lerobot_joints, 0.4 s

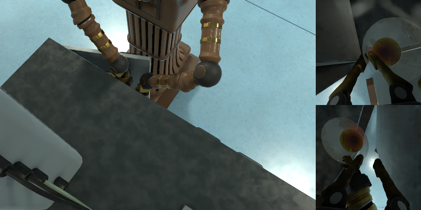R joints 94 -16 43 76 -73 -42 -14, 402 87 181, 3 3 -100, -99 -15 -3, 28. L joints 71 32 53 98 9 48 -60, 468 154 110, 58 -13 -81, -2 -99 14, 2. Torso joints 272. Camera 769 454 1271, -33 -17 -93, -54 84 4
{"right_j1.pos": 93.8, "right_j2.pos": -15.9, "right_j3.pos": 42.6, "right_j4.pos": 76.2, "right_j5.pos": -73.4, "right_j6.pos": -42.5, "right_j7.pos": -13.9, "right_grip.pos": 28, "left_j1.pos": 71.2, "left_j2.pos": 32.0, "left_j3.pos": 52.5, "left_j4.pos": 98.3, "left_j5.pos": 9.1, "left_j6.pos": 47.7, "left_j7.pos": -59.9, "left_grip.pos": 2, "t1.pos": 272.1}

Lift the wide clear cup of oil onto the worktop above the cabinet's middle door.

{"right_j1.pos": 89.3, "right_j2.pos": -15.8, "right_j3.pos": 40.5, "right_j4.pos": 72.6, "right_j5.pos": -73.9, "right_j6.pos": -40.9, "right_j7.pos": -18.3, "right_grip.pos": 28, "left_j1.pos": 71.2, "left_j2.pos": 31.9, "left_j3.pos": 52.6, "left_j4.pos": 98.1, "left_j5.pos": 9.1, "left_j6.pos": 47.4, "left_j7.pos": -59.8, "left_grip.pos": 0, "t1.pos": 272.0}
